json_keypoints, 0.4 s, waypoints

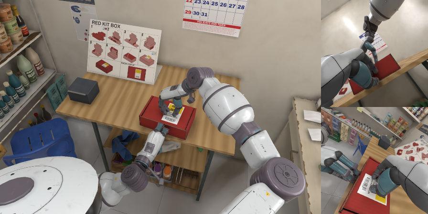R 807 -100 910, -1 -4 -100, 14 99 -4, 21, tips 21 38 153, 29 81 155, 5 78 155. L 714 -94 850, 84 -7 -54, -53 6 -84, 16, tips 21 -40 153, 30 -76 155, 6 -76 155. Base. Camera 75 -253 1720, 67 18 -72, 28 -96 2
{"right": {"points": [807.3, -94.6, 1030.0, 803.8, -119.9, 911.0, 809.6, -79.6, 909.2], "thumb": [21.4, 38.4, 153.4], "index": [29.4, 81.0, 155.2], "middle": [5.3, 78.0, 155.1]}, "left": {"points": [613.3, -85.4, 914.6, 704.8, -93.3, 835.4, 723.7, -95.4, 865.4], "thumb": [21.5, -40.0, 153.2], "index": [30.2, -75.6, 154.5], "middle": [5.8, -76.4, 154.7]}, "base": [0.0, 0.0, 0.000]}

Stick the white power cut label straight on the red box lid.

{"right": {"points": [776.2, -90.3, 1017.6, 770.5, -118.6, 899.0, 776.5, -74.7, 896.5], "thumb": [21.6, 37.9, 153.2], "index": [30.5, 82.6, 156.2], "middle": [5.8, 84.8, 158.0]}, "left": {"points": [614.7, -85.7, 914.3, 706.2, -93.6, 835.1, 725.1, -95.6, 865.0], "thumb": [21.4, -39.6, 153.0], "index": [30.2, -75.7, 154.6], "middle": [5.7, -76.6, 154.5]}, "base": [0.2, 0.0, 0.000]}
